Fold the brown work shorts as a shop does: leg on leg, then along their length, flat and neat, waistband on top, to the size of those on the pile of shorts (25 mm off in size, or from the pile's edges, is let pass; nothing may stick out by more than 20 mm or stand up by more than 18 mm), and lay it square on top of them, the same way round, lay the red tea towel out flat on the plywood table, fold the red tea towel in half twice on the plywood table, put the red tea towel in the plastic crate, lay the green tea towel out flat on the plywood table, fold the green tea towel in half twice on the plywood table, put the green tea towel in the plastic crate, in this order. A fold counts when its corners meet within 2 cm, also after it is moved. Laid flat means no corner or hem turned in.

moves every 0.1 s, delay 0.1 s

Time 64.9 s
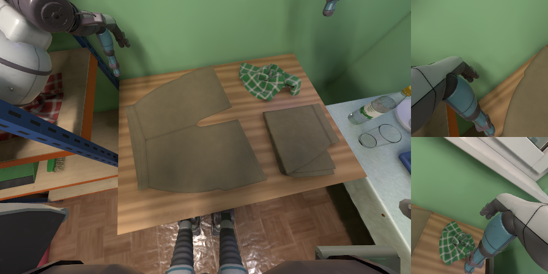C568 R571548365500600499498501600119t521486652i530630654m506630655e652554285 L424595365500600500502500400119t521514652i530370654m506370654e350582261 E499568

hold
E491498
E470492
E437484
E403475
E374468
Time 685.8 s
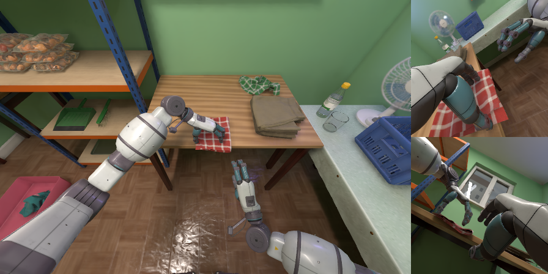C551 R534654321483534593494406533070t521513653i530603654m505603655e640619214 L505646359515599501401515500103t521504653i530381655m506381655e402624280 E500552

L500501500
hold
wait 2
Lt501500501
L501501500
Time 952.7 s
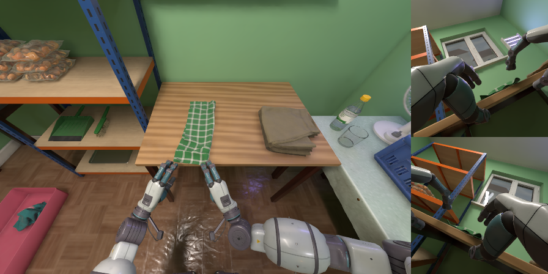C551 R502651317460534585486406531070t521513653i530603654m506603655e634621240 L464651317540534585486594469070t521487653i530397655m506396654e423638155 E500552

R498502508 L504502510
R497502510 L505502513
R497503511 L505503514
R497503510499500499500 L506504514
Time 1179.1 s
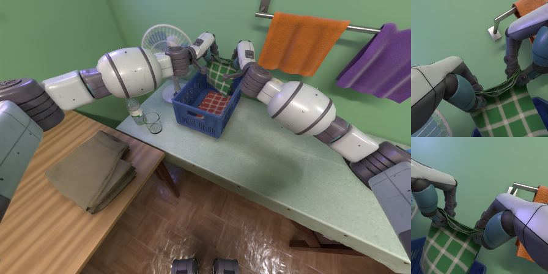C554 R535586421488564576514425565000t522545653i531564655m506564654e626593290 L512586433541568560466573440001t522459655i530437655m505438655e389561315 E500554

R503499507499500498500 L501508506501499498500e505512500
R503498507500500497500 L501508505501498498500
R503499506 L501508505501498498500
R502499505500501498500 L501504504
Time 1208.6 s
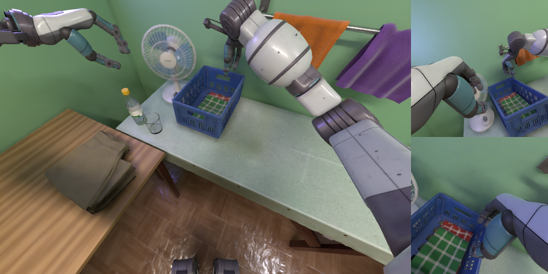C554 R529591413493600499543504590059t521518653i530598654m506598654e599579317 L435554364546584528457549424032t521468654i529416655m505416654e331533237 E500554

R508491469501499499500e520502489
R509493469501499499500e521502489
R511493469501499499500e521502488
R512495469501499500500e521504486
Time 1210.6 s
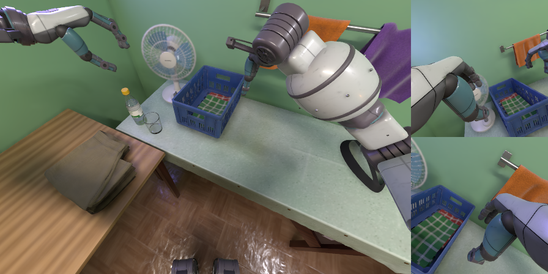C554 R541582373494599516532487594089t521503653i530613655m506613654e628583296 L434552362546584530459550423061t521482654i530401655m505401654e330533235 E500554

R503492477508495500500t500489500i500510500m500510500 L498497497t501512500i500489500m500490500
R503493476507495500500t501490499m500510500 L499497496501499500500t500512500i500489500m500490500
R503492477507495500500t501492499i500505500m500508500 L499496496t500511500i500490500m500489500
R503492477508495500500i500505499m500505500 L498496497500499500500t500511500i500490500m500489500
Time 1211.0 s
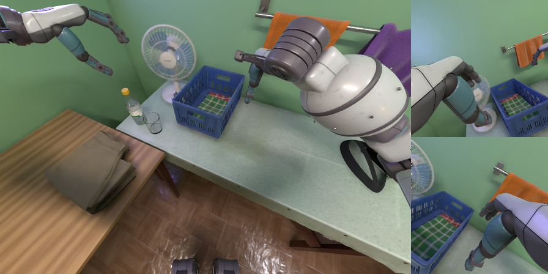C554 R542579364493596526525476594116t521489653i530625654m506627655e636583288 L433551361545583532460551423090t521497654i530387655m505387654e330533233 E500554

R503492477508494500500 L498497497500498500500t500511500i500490500m501489500
R504493478507495500500e520494479 L499497497t500510498i500490499m501489500
R504494481506496500500e518493481 L499497497501499500500t500508498i500493498m500492500
R502496486504497500500 L499497498i500496499m500495500
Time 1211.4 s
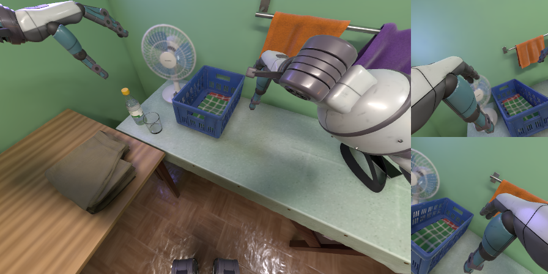C554 R544575355491593536518466592119t522486652i530630654m506630655e643582279 L433550360545583533462551423117t521510652i530373654m506373655e330533231 E500554

R501497491503497500500 L499498499
R501499495
hold
L500500500
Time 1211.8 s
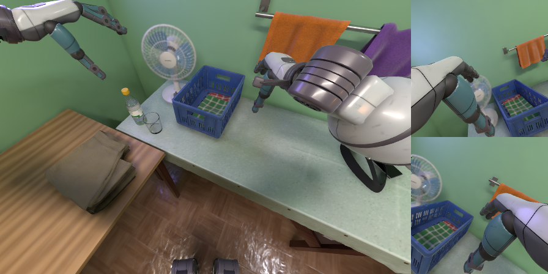C554 R544574352490591539515462591119t522486652i530630654m506630655e647580275 L432549359545583533462551423119t521514652i530370653m506370655e330533231 E500554

hold
hold
hold
hold
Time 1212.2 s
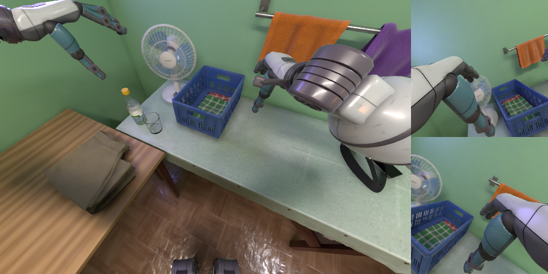C554 R544574352490591539515462591119t522486652i530630654m506630655e647580275 L432549359545583533462551423119t521514652i530370653m506370655e330533230 E500554

hold
hold
hold
hold
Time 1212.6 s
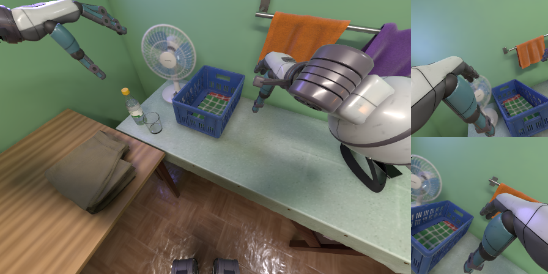C554 R544574352490591539515462591119t522486652i530630654m506630655e647580275 L432549359545583533462551423119t521514652i530370653m506370655e330533230 E500554

done
